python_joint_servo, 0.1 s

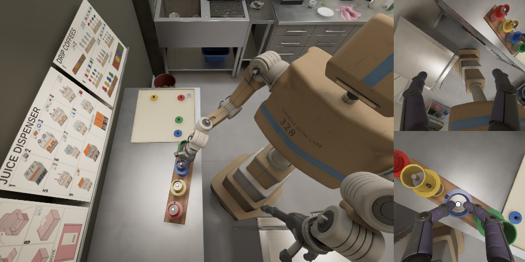R joints 8 11 -3 102 -32 -84 142, 438 -308 178, 41 -12 -90, -27 -96 0, 15, tips 0 -16 146, 0 15 146. L joints 143 6 -121 85 -73 55 -108, 383 143 559, 0 0 -100, 0 -100 0, 126, tips 0 75 146, 0 -74 147. Torso joints 708. Base. Camera 567 -12 1134, -29 -36 -89, -79 62 0
right.servo_j([0.135, 0.195, -0.056, 1.782, -0.552, -1.471, 2.481])
right.gripper.move(0.015)
right.move_thumb(0.000, -0.016, 0.146)
right.move_index(0.000, 0.015, 0.146)
left.servo_j([2.503, 0.107, -2.116, 1.491, -1.272, 0.951, -1.877])
left.gripper.move(0.126)
left.move_thumb(0.000, 0.075, 0.146)
left.move_index(0.000, -0.074, 0.147)
torso.move(0.708)
base.move(0.000, 0.000, 0.000)

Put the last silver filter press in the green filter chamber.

right.servo_j([0.141, 0.140, 0.010, 1.829, -0.578, -1.537, 2.430])
right.gripper.move(0.022)
right.move_thumb(0.000, -0.020, 0.146)
right.move_index(0.000, 0.019, 0.146)
